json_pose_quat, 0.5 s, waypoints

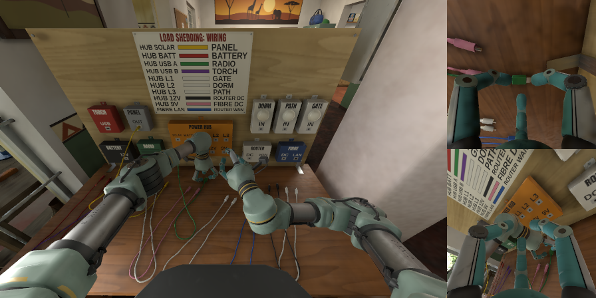R 545 -21 258, 95 32 0, 5 -16 -98, 32, tips 0 -24 147, 21 12 147, -21 12 147. L 660 97 22, 5 0 -100, 95 30 5, 36, tips 0 26 133, 23 -13 133, -23 -13 132. Base. Head 0 36. Camera 114 0 608, 81 0 -59, 0 -100 0
{"right": {"position": [0.545, -0.021, 0.258], "rotation": [0.535, -0.607, 0.362, -0.462], "gripper": 0.032, "thumb": [0.000, -0.024, 0.147], "index": [0.021, 0.012, 0.147], "middle": [-0.021, 0.012, 0.147]}, "left": {"position": [0.660, 0.097, 0.022], "rotation": [0.020, 0.593, 0.805, 0.013], "gripper": 0.036, "thumb": [0.000, 0.026, 0.133], "index": [0.023, -0.013, 0.133], "middle": [-0.023, -0.013, 0.132]}, "base": [0.000, 0.000, 0.000], "head": [0.001, 0.628]}

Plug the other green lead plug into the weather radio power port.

{"right": {"gripper": 0.033, "thumb": [0.000, -0.025, 0.146], "index": [0.022, 0.013, 0.147]}, "left": {"position": [0.663, 0.100, -0.004], "rotation": [0.021, 0.593, 0.805, 0.014], "index": [0.022, -0.013, 0.133]}}
